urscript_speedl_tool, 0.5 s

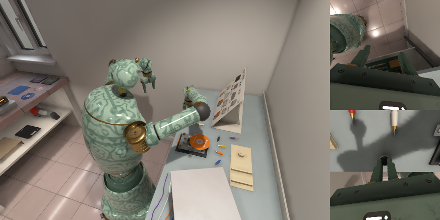R 124 816 919, 0 100 0, -8 0 -100, 13. L -159 724 1156, 1 100 1, 75 -1 66, 72. Base. Camera 857, -3 63 78, 100 5 0

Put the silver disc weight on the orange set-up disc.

speedl(in_tool([0.037, 0.150, -0.105, 0.00, 0.00, -0.02]), a=5) # right
rq_move(235) # right
speedl(in_tool([0.000, 0.000, 0.000, 0.00, 0.00, 0.00]), a=5) # left
rq_move(88) # left
set_base([0.000, 0.000, 0.000])
